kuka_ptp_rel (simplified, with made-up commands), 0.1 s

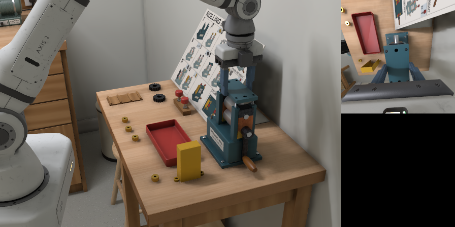R joints -19 32 86 0 63 -86, 615 193 1058, 0 -1 -100, 96 27 -1, 60. Torso joints 528. Base. Camera 396 -794 1551, 4 87 -49, 100 -6 -3

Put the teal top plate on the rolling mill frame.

PTP_REL {A1 0.00, A2 0.09, A3 0.19, A4 0.00, A5 -0.28, A6 0.00}
GRIP(49.9)
